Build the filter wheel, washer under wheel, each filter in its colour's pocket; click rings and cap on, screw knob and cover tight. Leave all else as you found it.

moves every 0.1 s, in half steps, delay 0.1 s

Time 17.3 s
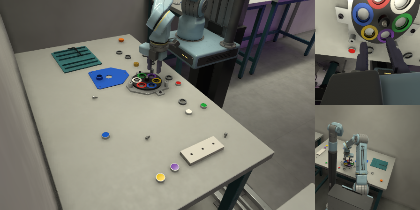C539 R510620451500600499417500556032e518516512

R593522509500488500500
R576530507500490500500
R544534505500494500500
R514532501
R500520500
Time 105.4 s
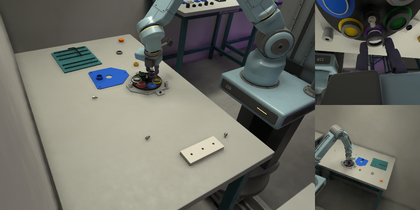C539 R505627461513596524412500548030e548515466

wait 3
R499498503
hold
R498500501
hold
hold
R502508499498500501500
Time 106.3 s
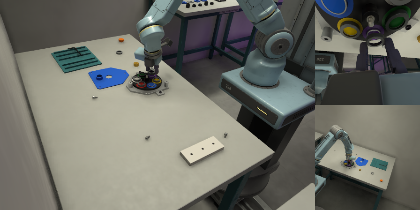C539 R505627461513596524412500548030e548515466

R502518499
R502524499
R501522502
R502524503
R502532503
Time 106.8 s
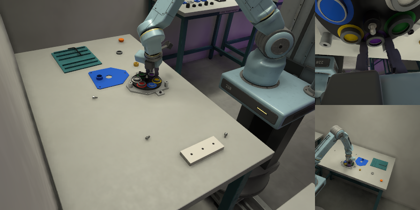C539 R505630461512596524412499548030e546517466

hold
hold
R503522501
R503512501
R502506499
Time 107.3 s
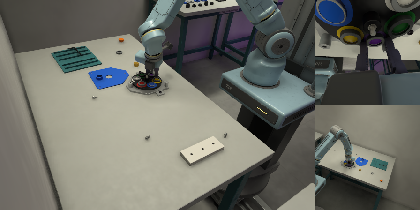C539 R505630461511596524412498548030e546517465

R502500499498500497508
hold
hold
hold
R500500500499500498507
hold
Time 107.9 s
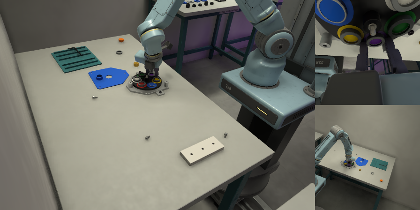C539 R505630461512596524412499548031e546517466

R500500500500500500500
hold
hold
R500500500500500500510
R500500500500500500504
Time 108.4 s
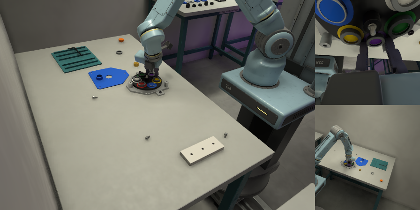C539 R505630461512596524412500548030e546517466

hold
hold
R502500499
R503498498
R503494498
R502488499
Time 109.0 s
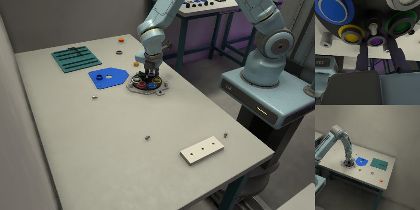C539 R506630461512596524412500548035e547516466

R493484508498500501500
R482480524493500504500
R466480545487500505503
R450484566483500507500
R442492575483500510500
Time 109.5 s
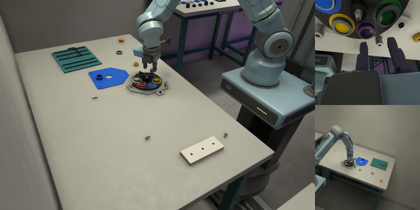C539 R502625466510598519412500548035e549514471

R439496579481500511500e494518586
R438498577479500512500
R439500579479500512500
R438502577479500512500
R438504577479502512500
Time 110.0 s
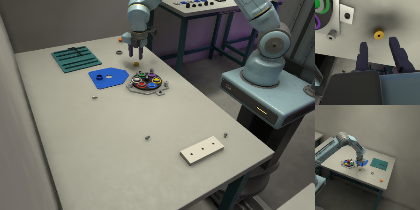C539 R487624485501600503412500548038e547520493

R439506579481502511500
R441508578481500511500
R442512572481500511500
R447516568483500510500
R458518552486500508500
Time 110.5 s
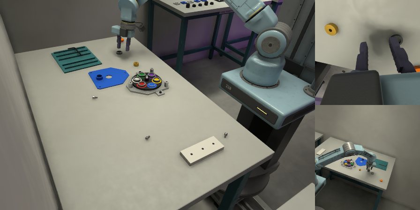C539 R469625508491598483412500548038e544535513

R475520533491502505500
R487516514
R496508505499500503500
hold
hold
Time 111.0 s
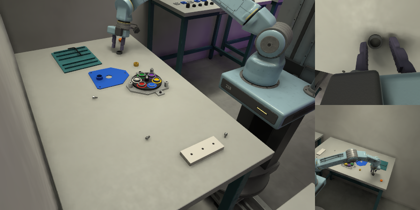C539 R463630516486596476412500548038e542544520

hold
hold
R502508496
R506516494502500499500
R505520497
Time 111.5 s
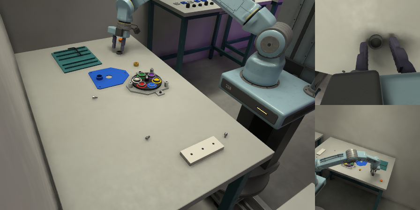C539 R463631516486596476412499548038e542544520

R500516500
R498514501
R497510502
R498506501
hold
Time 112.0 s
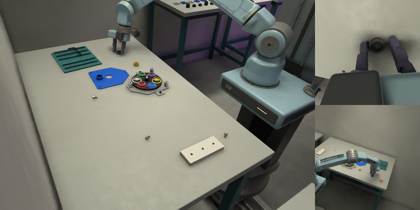C539 R463634516486596476412499548038e541546520

hold
R500500500500500500482
hold
hold
hold
hold
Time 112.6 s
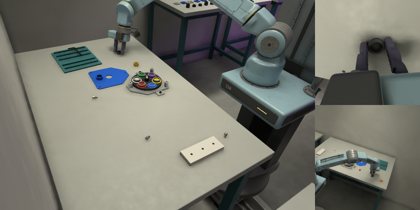C539 R463635515486596476412499548030e541546520

hold
hold
hold
R500480500
R502458496500498500500
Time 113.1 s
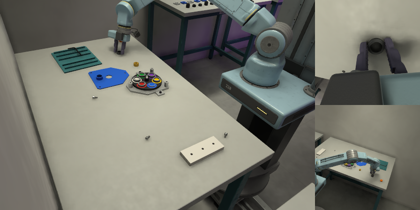C539 R463635515486596476412499548029e541546520

R514446476500490500500
R529450451500480500500
R542462428500470500500
R551478416500464500500
R554490409499460498500
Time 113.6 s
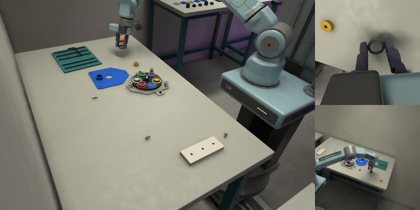C539 R469623506489596475407499535029e546535517

R554490409499460498500
R554490409499462498500e513472483
R554492409500462500500
R554494409500462500500
R556492408500462500500
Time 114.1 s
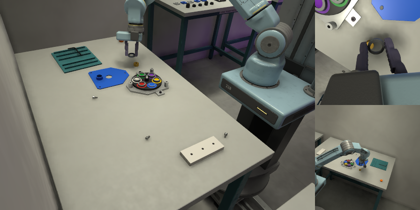C539 R484620481500596473400499499029e550526511

R555492411497462499500
R553492412499462498500
R554494409500462500500
R551500413500462500500
R543518429500470500500
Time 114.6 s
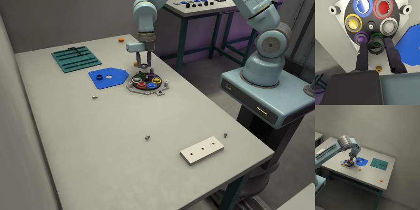C539 R498618456509596475407499464029e550520501

R529538451500480500500
R517542474499488498500
R505532493
R498518501
hold
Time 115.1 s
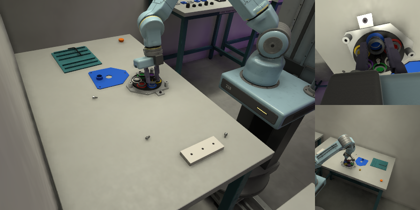C539 R506626445514596477415500448029e545523496

R500500500
hold
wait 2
R500506500
R502514499501500502500
R502520499
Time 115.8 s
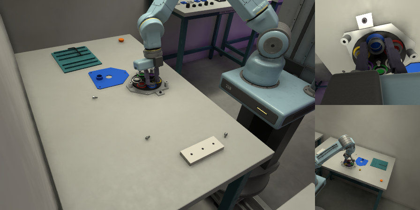C539 R506628445514596477415500448029e544524496

R502522499
R502524499
R503530498
R503530498
hold
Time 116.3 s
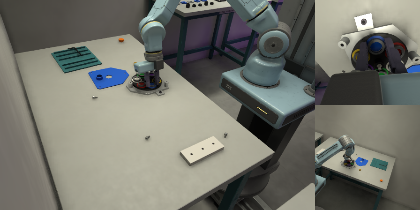C539 R506630445511597476415497448029e543525495

R502520499
R502512499
R502506499
R501500502501500497509
hold
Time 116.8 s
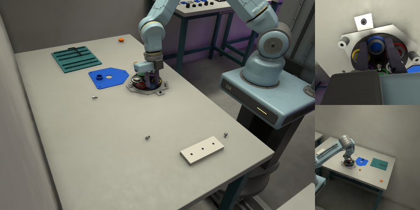C539 R506630445512596477415498448029e544525495

R500500500
R500500500499500498507
hold
hold
hold
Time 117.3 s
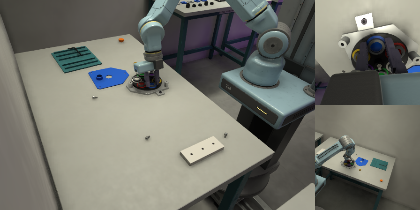C539 R506630445513596476415499448030e543525496

hold
R500500500500500500510
R500500500500500500505
hold
hold
hold
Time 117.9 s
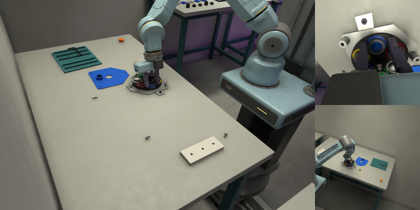C539 R506630445513596476415499448035e543525496

hold
R503500501
R504498502
R504494502
R501488502
R499476505
R493462516503502501500
